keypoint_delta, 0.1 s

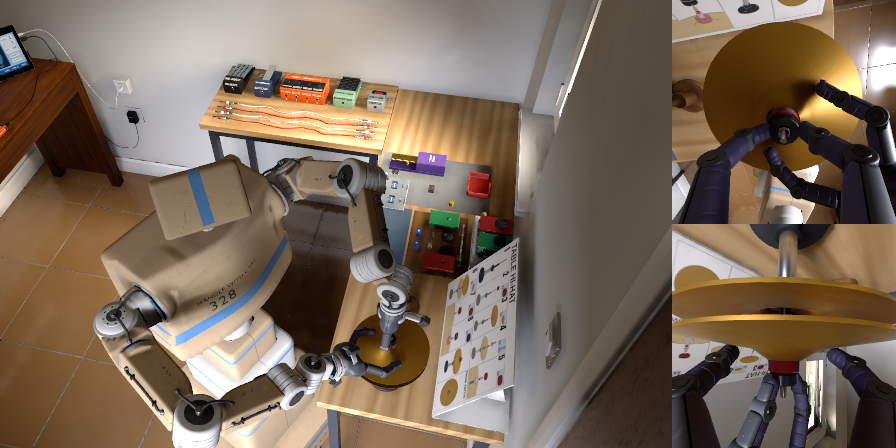R 93 1299 693, 75 44 49, -55 0 83, 88, tips 0 -53 146, 0 52 147. L 108 1268 704, 0 100 1, -34 1 -94, 22, tips 0 20 145, 0 -19 146. Base. Camera 1467, -1 76 64, 100 2 0

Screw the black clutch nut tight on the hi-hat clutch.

R500502500502501497497501504t500500500i500500500 L500500500505500514495500487t500494498i500509497 B500500500
